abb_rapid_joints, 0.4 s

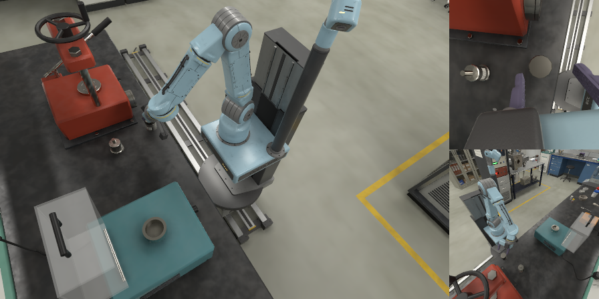R joints -17 9 -18 133 -71 46 105, 430 -112 108, 21 -59 -78, -94 -33 0, 72. Torso joints 431. Base. Camera 595 599 923, -36 -44 -82, -84 53 9
MoveAbsJ [-16.8,9.1,-18.2,133.0,-71.2,46.1,105.5], vmax, fine, tool0;
g_MoveTo 72.0;
Set_torso [431.1];
Set_base [0.0,0.0,0.0];

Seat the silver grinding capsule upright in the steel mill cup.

MoveAbsJ [-15.9,12.3,-19.2,134.5,-74.9,41.1,111.8], vmax, fine, tool0;
g_MoveTo 68.0;
